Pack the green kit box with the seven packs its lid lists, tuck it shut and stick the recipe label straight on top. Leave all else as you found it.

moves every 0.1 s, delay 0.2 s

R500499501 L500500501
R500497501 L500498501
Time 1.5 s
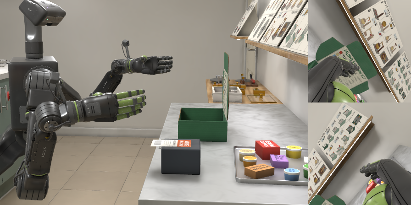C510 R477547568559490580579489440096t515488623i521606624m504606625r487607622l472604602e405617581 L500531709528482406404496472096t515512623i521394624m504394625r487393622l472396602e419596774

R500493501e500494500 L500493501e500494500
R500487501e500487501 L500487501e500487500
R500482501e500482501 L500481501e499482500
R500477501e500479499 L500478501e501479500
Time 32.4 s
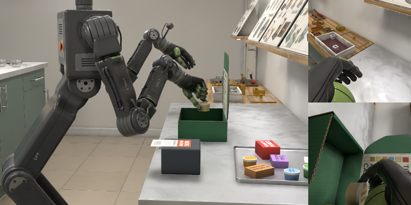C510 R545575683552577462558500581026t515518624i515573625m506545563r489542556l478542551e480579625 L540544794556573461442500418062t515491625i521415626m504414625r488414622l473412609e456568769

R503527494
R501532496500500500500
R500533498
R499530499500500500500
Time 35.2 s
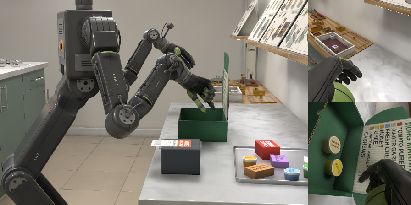C510 R547572648552579468552501586037t515511624i515583626m506543575r490540566l479539559e471570591 L540544794556573461442500418062t515491625i521415626m504414625r488414622l473412609e456568769

R511505437501496502500e472470468
R514507438501496501500e479473475
R516509439501496501500e487477482
R518510440500496502500e496482487
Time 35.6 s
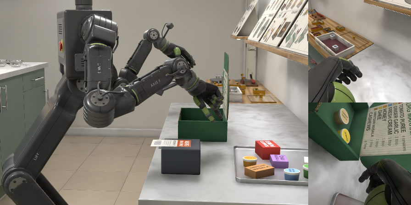C510 R550575620552581473545501589038t515511624i515583626m506543575r490540566l479539559e457556572 L540544794556573461442500418062t515491625i521415626m504414625r488414622l473412609e456568769

R521511441500496502500
R522512443501496501500
R520510450501497501500
R516508459500497501500
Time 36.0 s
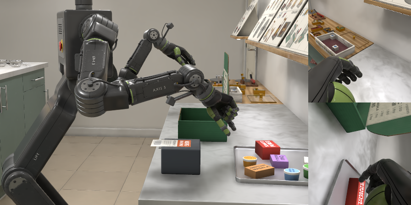C510 R557579597551583477540501592038t515511624i515583626m506543575r490540566l479539559e454547565 L540544794556573461442500418062t515491625i521415626m504414625r488414622l473412609e456568769

R510505472
R505502484499499500500
R501500494
hold
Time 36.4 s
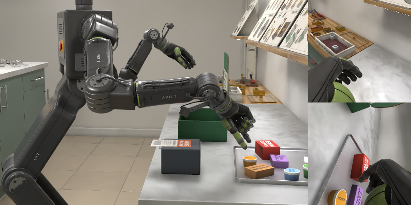C510 R565584575551584481536500593038t515511624i515583626m506543575r490540566l479539559e461545564 L540544794556573461442500418062t515491625i521415626m504414625r488414622l473412609e456568769

hold
hold
hold
R498499502
hold
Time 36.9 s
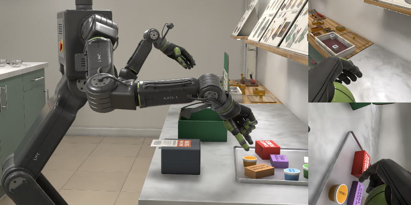C510 R566584573551584480535501594038t515511624i515583626m506543575r490540566l479539559e462544564 L540544794556573461442500418062t515491625i521415626m504414625r488414622l473412609e456568769

hold
hold
R502507499
R504515499
R503521499
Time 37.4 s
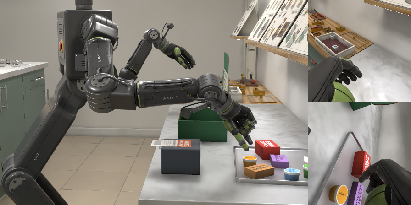C510 R566584574551584480535501594038t515511624i515583626m506543575r490540566l479539559e462545564 L540544794556573461442500418062t515491625i521415626m504414625r488414622l473412609e456568769

R501523500
R500519501
R499513501t500506500i500495500
R499506500t500512500i500489500
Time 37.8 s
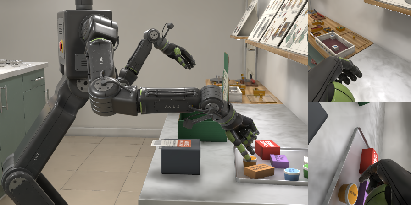C510 R567593573551584481535500594038t515511624i515583626m506543575r490540566l479539559e463548567 L540544794556573461442500418062t515491625i521415626m504414625r488414622l473412609e456568769

R499501500t500512500i500489500
Rt500511500i500487500
Rt500510500i500493500
Rt500500499i500496499
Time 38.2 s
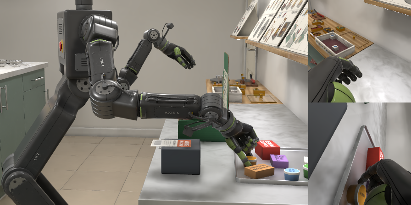C510 R567597573551584480535501594024t515520625i515574626m506543575r490540566l479539559e464550568 L540544794556573461442500418062t515491625i521415626m504414625r488414622l473412609e456568769

Rt501505498i502491497m500500498r500500498l500500499
R499498500t501511497i502485496m500500497r500500497l501500497
R499491500t501515497
R499481501t501516497i501487497m500500497r500500497
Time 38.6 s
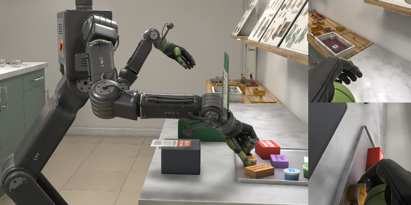C510 R567597573551584480535501594021t515521624i515570626m506544574r490540566l479539559e464550568 L540544794556573461442500418062t515491625i521415626m504414625r488414622l473412609e456568769

R498469502m500500497r500500497l501501498
R497460505m500500497l501500498
R493463514500498500500i502486497m500500497r500500497l500500498
R488471525500497500500m500500497l500500498
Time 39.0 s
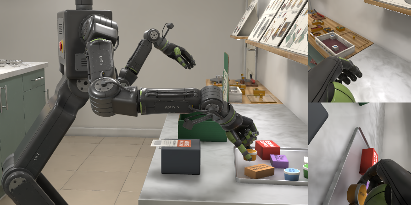C510 R567590573551584480535501594020t515522624i515569625m506544570r490540562l479539556e463547566 L540544794556573461442500418062t515491625i521415626m504414625r488414622l473412609e456568769

R483482538500496500500
R479489549500495500500m500500497r500501497l500501498e488500498
R476493556500494500500
R474494558500494500500
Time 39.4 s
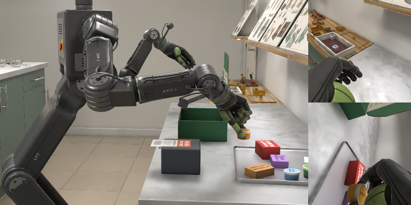C510 R563578583552584482532501595020t515522624i515569625m506544567r490540560l479540553e460544564 L540544794556573461442500418062t515491625i521415626m504414625r488414622l473412609e456568769

R474494559501494500500m500501498r500501498l500501499
R476494559501494501500
R480494560500494500500
R484495561500493500500r499502499
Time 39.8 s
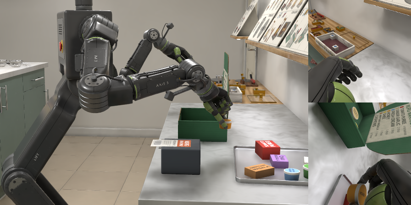C510 R553576608553584487523501597020t515522624i515569625m506544564r490541557l478541552e456545564 L540544794556573461442500418062t515491625i521415626m504414625r488414622l473412609e456568769

R488496561501493500500e531508511
R493497562501493500500e536518520
R498498563501494500500e541526531
R503499562501494500500e542530541
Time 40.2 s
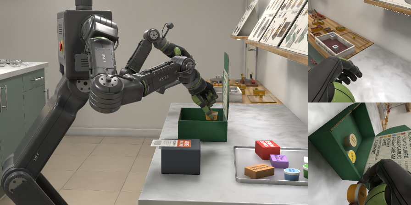C510 R547574632553584491515501599020t515522624i515569625m506545563r490543556l478541551e466546566 L540544794556573461443500418062t515491625i521415626m504414625r488414622l473412609e456568769

R509500562501493500500e541530549
R513500562500493500500e539525554
R515500561500493500500e536518555
R515501559501494500500e531512553
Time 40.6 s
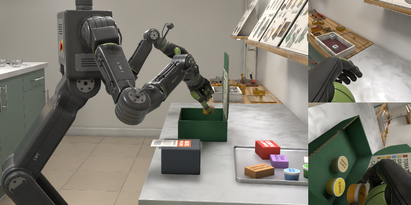C510 R548574662554584497505501600020t515522624i515569625m506545563r489543556l478541551e484558582 L540544794556573461443500418062t515491625i521415626m504414625r488414622l473412609e456568769

R514501552501494500500e525508547
R512501542500495500500
R508500528500497499500
R504500516
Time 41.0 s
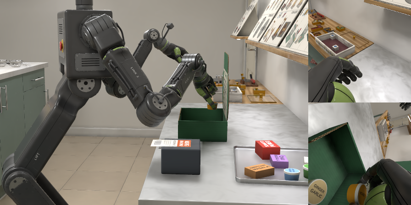C510 R555575688554584502496501600020t515522624i515569625m506545563r489543556l478541551e498564605 L540544794556573461443500418062t515491625i521415626m504414625r488414622l473412609e456568769

R501499506501499500500
hold
hold
hold
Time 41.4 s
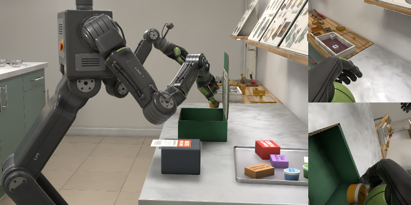C510 R558575697554584503493501600020t515522624i515569625m506545563r489543556l478541551e502564613 L540544794556573461442500418062t515491625i521415626m504414625r488414622l473412609e456568769

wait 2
R500500498
R500500497
R500499498
hold
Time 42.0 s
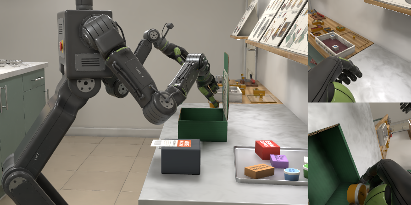C510 R558575696554584504492501600020t515522624i515569625m506545563r489543556l478541551e502564613 L540544794556573461442500418062t515491625i521415626m504414625r488414622l473412609e456568769

hold
hold
R501508502
R503518504
R503527504
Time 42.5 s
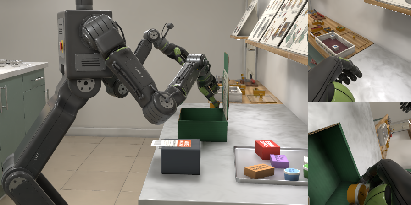C510 R558575696554584504492501600020t515522624i515569625m506545563r489543556l478541551e502564612 L540544794556573461442500418062t515491625i521415626m504414625r488414622l473412609e456568769

R502531502
R500533500
R499530500
R499521499
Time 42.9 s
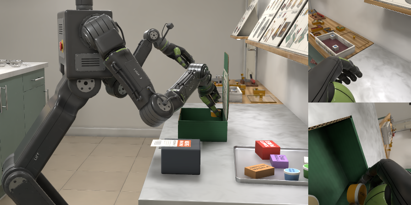C510 R560587698553584503492501600020t515522624i515569625m506545563r489543556l478541551e499567613 L540544794556573461442500418062t515491625i521415626m504414625r488414622l473412609e456568769

R499512499t501511498i502490498
R499505499t500504499i500496499
R499501500t500499500i500501500
Rt500497500i500503500
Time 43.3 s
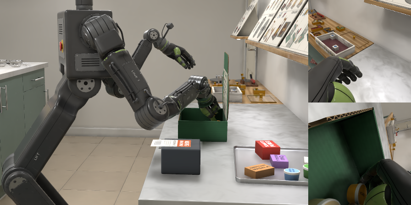C510 R560596698554584504492501600020t515522624i515569625m506545563r489543556l478541551e495569612 L540544794556573461442500418062t515491625i521415626m504414625r488414622l473412609e456568769

Rt500495500i500505500
Rt500491500i500510500m500499505r500498504l500499502
Rt500494500i500508500m500500506r500499503l501498505
Rt500497500i500504500m500500506r500498507l500499504
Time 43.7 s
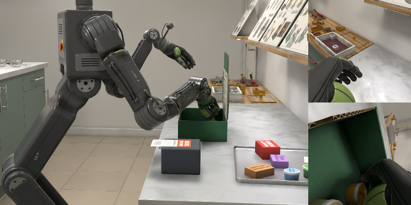C510 R559597698554584504492501600025t515519624i515573625m506545563r489543556l478541551e495569613 L540544794556573461442500418062t515491625i521415626m504414625r488414622l473412609e456568769

Rm500500506r500500504
R499495499m500499505l500500502
R499488499r500500502
R499475499m500500502r500500502
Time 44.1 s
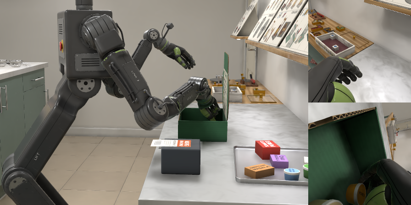C510 R559597698554584504492501600034t515513624i515580626m506544569r490541561l478540555e495569613 L540544794556573461442500418062t515491625i521415626m504414625r488414622l473412609e456568769

R499461500r500500502l501500502
R498454496501501501500t500491500i500510500r500500502
R496454490501503502500e512491500
R492464479501507504500i500508500r500499501l500500501
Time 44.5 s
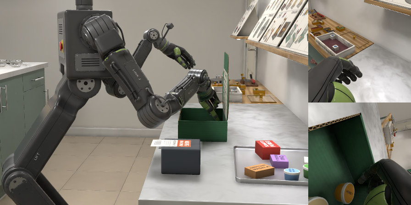C510 R559587698554584504492501600033t515514624i515580626m506544574r490541564l478540557e498567612 L540544794556573461442500418062t515491625i521415626m504414625r488414622l473412609e456568769

R487477465502512507500
R482489453503515510500r500499501
R479497445504518512500
R478500441504520512500e468500460
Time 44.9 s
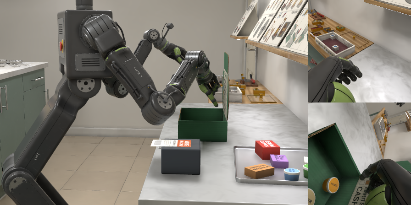C510 R556572689549587501503498600047t515505624i515589626m506544574r490541566l478540559e500564608 L540544794556573461442500418062t515491625i521415626m504414625r488414622l473412609e456568769

R478501439504520512500e464497460
R479501439504520513500e462492460
R481501439504521513500e460489462
R486501439505521513500e460490469
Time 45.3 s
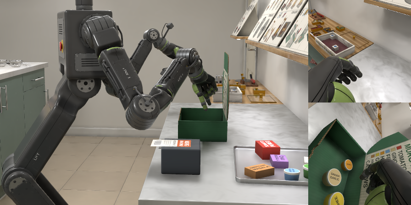C510 R546572664533594495531494595047t515504624i515589626m506544574r490540566l478540559e486563591 L540544794556573461442500418062t515491625i521415626m504414625r488414622l473412609e456568769

R494502439507522513500e463493478
R505504440508523513500e471496487
R516505442509523512500e484498494
R528505446510523511500e498499499
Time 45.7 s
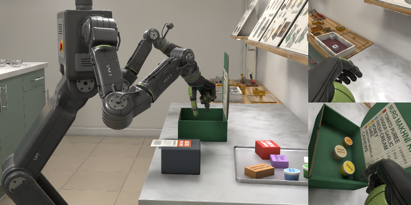C510 R540572638513599497560494580047t515504624i515589626m506544574r490540566l478540559e469560577 L540544794556573461442500418062t515491625i521415626m504414625r488414622l473412609e456568769

R538506451511523509500
R545506455511522507500
R550506460511521506500
R554506463511521505500
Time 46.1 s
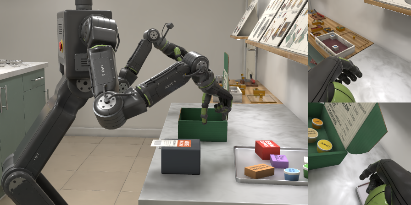C510 R550575615498599512584495554047t515504624i515589626m506544574r490540566l478540559e467559576 L540544794556573461442500418062t515491625i521415626m504414625r488414622l473412609e456568769

R555507464511521505500
R550506467510519504500
R543505472509516504500
R532504479506513503500
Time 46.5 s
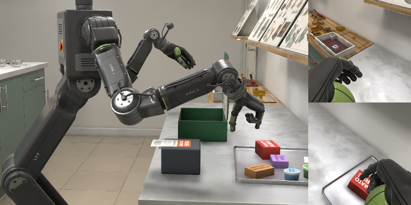C510 R573578598495595531597497525047t515504624i515589626m506544574r490540566l478540559e481556579 L540544794556573461442500418062t515491625i521415626m504414625r488414622l473412609e456568769

R520502487503509501500
R510500493501505500500
hold
R500499500
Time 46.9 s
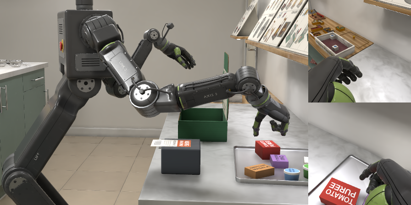C510 R586580590496591541600501507047t515504624i515589626m506544574r490540566l478540559e493551582 L540544794556573461442500418062t515491625i521415626m504414625r488414622l473412609e456568769

hold
hold
hold
R499498501
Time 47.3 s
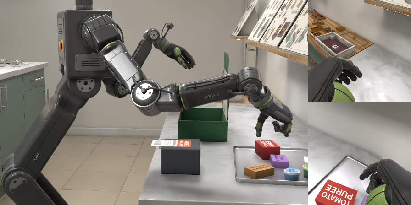C510 R588580588497591542600501505047t515504624i515589626m506544574r490540566l478540559e494551582 L540544794556573461442500418062t515491625i521415626m504414625r488414622l473412609e456568769

R499497502
hold
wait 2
R498501508
R497504517
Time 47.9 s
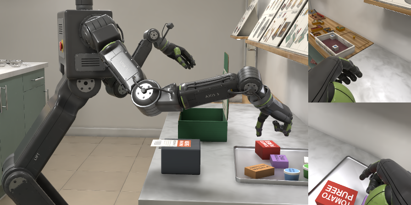C510 R588580589497591542600501505047t515504624i515589626m506544574r490540566l478540559e494551582 L540544794556573461442500418062t515491625i521415626m504414625r488414622l473412609e456568769

R496509523
R497513524
R497518517
R498521508
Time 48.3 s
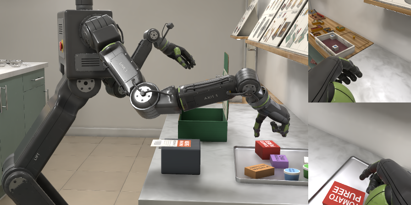C510 R588582595498591542600501505047t515504624i515589626m506544574r490540566l478540559e492554584 L540544794556573461442500418062t515491625i521415626m504414625r488414622l473412609e456568769

R499518503
R499512501500500499500t500506500i500495500
R499505500t500512500i500489500
R498502500t500512500i500489500
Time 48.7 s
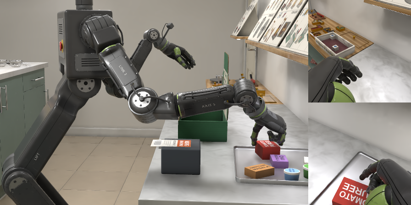C510 R587590599497591542600501505047t515504624i515589626m506544574r490540566l478540559e491558587 L540544794556573461442500418062t515491625i521415626m504414625r488414622l473412609e456568769

R499499501t500511500i500489500
Rt500498500i500498500
Rt501503499i501494499m500500499r500500499
Rt501510499i501489499m500500497r500500497l501500498
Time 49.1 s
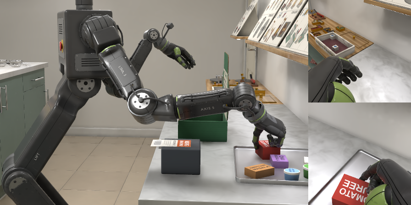C510 R587593599498591542600500505034t515513624i515580626m506544574r490540566l478540559e490558587 L540544794556573461442500418062t515491625i521415626m504414625r488414622l473412609e456568769

R498497501t501514498i502487498
R498490501m500500497r500500497l501501497
R499480500t501516498i502485498m500500497r500500497
R498464501m500500497l501500498
R494453502m500500497r500500497l500500498
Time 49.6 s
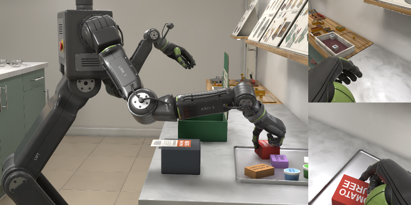C510 R587592599498591542600500505033t515513624i515578625m506544571r490540563l479540557e490558587 L540544794556573461442500418062t515491625i521415626m504414625r488414622l473412609e456568769

R484454507
R473463514m500500497r500501497l500500498
R459476521500501501500e474512495
R448487527500502501500t502516498m500500497r500501497l500501498e464519499
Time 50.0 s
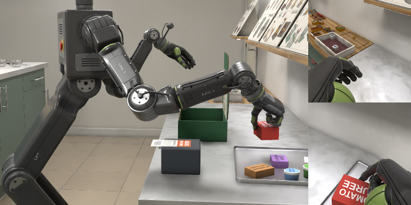C510 R586577600499591542600500504033t515514624i516578626m506544568r490540561l479540555e489555583 L540544794556573461442500418062t515491625i521415626m504414625r488414622l473412609e456568769

R443495533501502501500
R444497537501502500500
R448499542500502501500m500501498r500501499l500501499
R454499548500502501500
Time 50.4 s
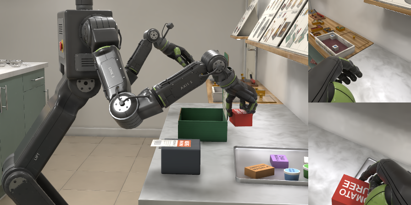C510 R565569612499591542600500502033t515514624i516578626m507544564r490541557l478541552e475561582 L540544794556573461442500418062t515491625i521415626m504414625r488414622l473412609e456568769

R463500555501502501500
R471500560501502501500r500501499
R481500563500502500500e513516529
R489500565500502500500e522517537
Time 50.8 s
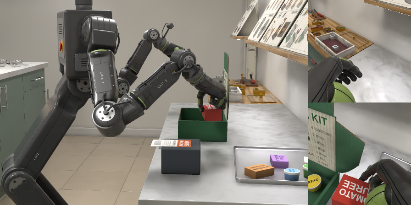C510 R545569632501591542600500498033t515514624i516578626m507545563r490542556l478542551e464568587 L540544794556573461442500418062t515491625i521415626m504414625r488414622l473412609e456568769

R495500566
R498501565501502500500
R500501565
R500500564500502500500
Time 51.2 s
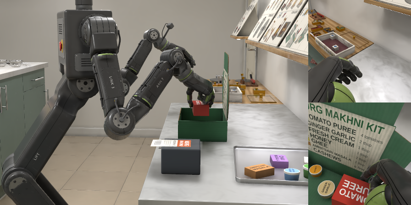C510 R540570660502591542600501495033t515514624i516578626m507545563r490542556l478542551e472575602 L540544794556573461443500418062t515491625i521415626m504414625r488414622l473412609e456568769

R500500558500502500500
R499500548e520496529
R499500532e520493511
R500499516500501500500e513495504
